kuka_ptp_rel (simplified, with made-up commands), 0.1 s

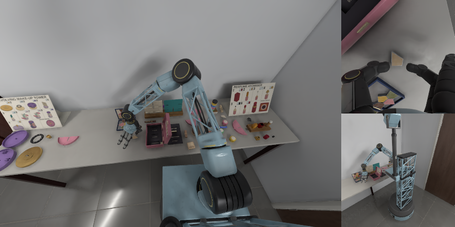R joints -8 64 52 103 123 -44 124, 493 489 835, -13 10 -99, -78 60 16, 39, tips 0 -32 158, 30 121 161, 0 30 160, -30 123 159. Torso joints 559. Base. Camera 16 200 1705, 63 -3 -78, -5 -100 0

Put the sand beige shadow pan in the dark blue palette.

PTP_REL {A1 -0.01, A2 0.24, A3 -0.10, A4 -0.27, A5 0.38, A6 -0.06, A7 0.62}
